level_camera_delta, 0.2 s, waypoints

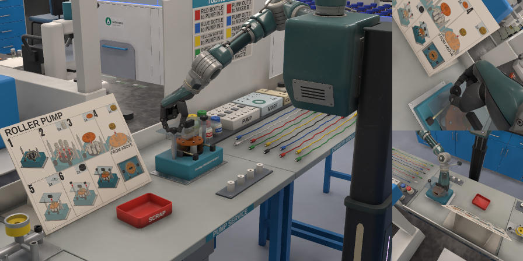R -71 605 1725, 2 100 1, -99 2 15, 9, tips 16 30 124, 15 65 125, 7 44 63, -10 41 57, -21 41 51. Base. Camera 768, 0 33 94, 100 0 0

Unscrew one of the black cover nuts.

R499500500499466501491t499513496i502485496m500500500r500502499l500500500 B500500500
